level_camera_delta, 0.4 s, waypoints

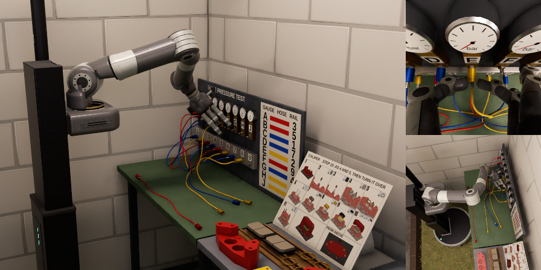R 55 590 2436, 55 80 24, 40 0 -92, 14, tips 0 -21 158, 30 101 174, 0 16 160, -30 95 176. Base. Camera 830, 0 26 97, 100 1 0

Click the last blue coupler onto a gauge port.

R469481475499510498515t500493500i500521485m500509500r500526484 B500500500
